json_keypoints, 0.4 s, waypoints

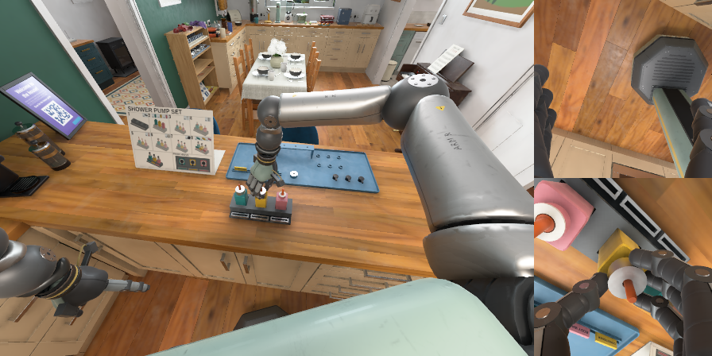R 536 -87 1063, -2 11 -99, -44 89 11, 30, tips 0 -21 145, 23 15 145, 0 27 147, -23 15 145. L 299 361 1038, 0 0 -100, 0 -100 0, 126, tips 0 76 145, 23 -74 147, 0 -74 147, -23 -74 147. Base. Camera 132 -15 1591, 65 -15 -75, -22 -98 0
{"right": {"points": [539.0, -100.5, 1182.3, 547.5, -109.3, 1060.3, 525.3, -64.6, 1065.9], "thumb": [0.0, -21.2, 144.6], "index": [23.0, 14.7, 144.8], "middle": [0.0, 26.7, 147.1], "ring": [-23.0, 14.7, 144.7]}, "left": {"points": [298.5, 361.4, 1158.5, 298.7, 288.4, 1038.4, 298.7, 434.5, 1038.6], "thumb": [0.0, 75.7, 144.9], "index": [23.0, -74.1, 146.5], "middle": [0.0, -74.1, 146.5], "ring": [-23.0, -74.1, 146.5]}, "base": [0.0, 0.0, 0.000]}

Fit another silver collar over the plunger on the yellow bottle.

{"right": {"points": [523.8, -99.1, 1181.4, 524.1, -103.8, 1060.1, 539.4, -71.3, 1064.3], "thumb": [0.0, -9.7, 141.0], "index": [23.0, 14.7, 144.7], "middle": [0.0, 7.4, 141.4], "ring": [-23.0, 14.6, 144.8]}, "left": {"points": [299.0, 361.1, 1158.8, 298.9, 288.2, 1038.8, 298.9, 434.3, 1038.9]}, "base": [0.0, 0.2, 0.000]}
